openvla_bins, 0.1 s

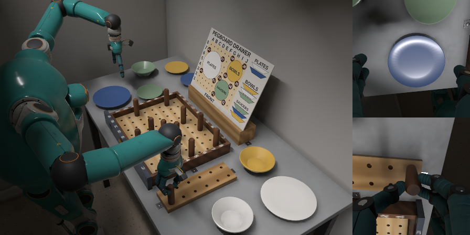R -18 234 1098, 1 78 63, -80 38 -47, 15, tips 0 -16 145, 12 17 147, -12 16 146. L -284 -251 1621, 2 78 62, 32 59 -74, 126, tips 0 75 145, 12 -74 147, -12 -74 147. Base. Camera 974, -2 -78 -62

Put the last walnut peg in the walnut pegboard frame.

128 125 125 128 128 128 0 128 128 128 128 128 128 128 128 128 128 128 128 128 128 128 255 128 128 128 128 128 128 128 128 128 128 128 128
